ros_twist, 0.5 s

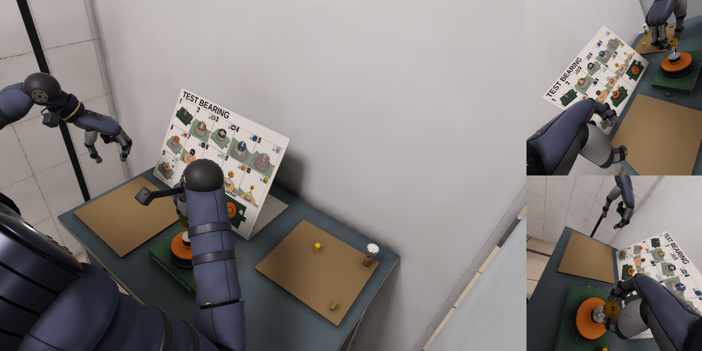R 441 -101 982, 0 0 -100, 58 82 0, 24, tips 15 27 124, 24 65 125, 6 66 125, -10 43 56, -22 42 51. L 485 196 1012, 0 0 -100, -77 63 0, 43, tips 15 -18 124, 24 -76 125, 7 -75 125, -10 -40 66, -21 -39 59. Base. Camera 20 -510 1568, 70 37 -62, 51 -86 6

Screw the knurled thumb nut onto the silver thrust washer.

right_twist: {linear: {x: 0.001, y: 0.001, z: -0.054}, angular: {x: 0.00, y: 0.00, z: 0.00}}
right_gripper: {position: 0.009}
right_thumb: {thumb_x: 0.000, thumb_y: 0.000, thumb_z: 0.000}
right_index: {index_x: 0.000, index_y: 0.000, index_z: 0.000}
right_middle: {middle_x: 0.000, middle_y: 0.000, middle_z: 0.000}
right_ring: {ring_x: 0.000, ring_y: 0.000, ring_z: 0.000}
right_little: {little_x: 0.000, little_y: 0.000, little_z: 0.000}
left_twist: {linear: {x: 0.000, y: 0.000, z: 0.000}, angular: {x: 0.00, y: 0.00, z: 0.00}}
left_gripper: {position: 0.043}
left_thumb: {thumb_x: 0.000, thumb_y: 0.000, thumb_z: 0.000}
left_index: {index_x: 0.000, index_y: 0.000, index_z: 0.000}
left_middle: {middle_x: 0.000, middle_y: 0.000, middle_z: 0.000}
left_ring: {ring_x: 0.000, ring_y: 0.000, ring_z: 0.000}
left_little: {little_x: 0.000, little_y: 0.000, little_z: 0.000}
cmd_vel: {linear: {x: 0.000, y: 0.000}, angular: {z: 0.000}}
